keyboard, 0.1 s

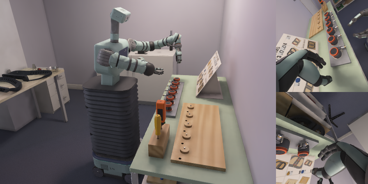R 178 524 1636, 97 2 -24, 14 77 63, 31, tips 13 17 104, 20 61 106, 5 61 106. L 326 473 1731, -3 99 14, -22 -14 96, 31, tips 13 -18 104, 20 -61 105, 6 -61 106. Base. Camera 661, -2 40 92, 100 5 0

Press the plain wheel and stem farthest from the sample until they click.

R> x1 thumb 0 1 0 L> d1 f1
